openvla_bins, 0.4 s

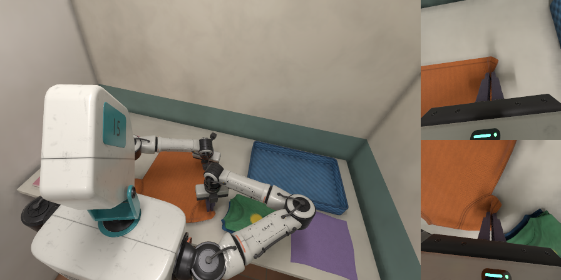R -3 308 944, -6 72 69, 98 -8 17, 5. L -11 128 1127, 4 39 92, 97 22 -14, 5. Base. Camera 887, 7 -72 -69

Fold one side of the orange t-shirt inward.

126 128 128 128 128 128 12 126 128 128 128 128 128 14 128 128 128
